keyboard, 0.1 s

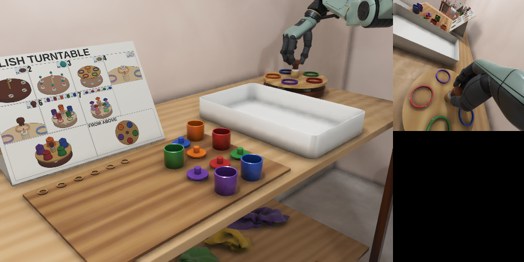R 391 314 1479, 1 100 -3, -93 0 -35, 25, tips 20 34 149, 31 77 150, 8 79 150, -14 49 75. Base. Camera 1245, 0 38 92, 100 1 0

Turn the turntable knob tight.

> a1 e6 x15 ring 0 1 -2
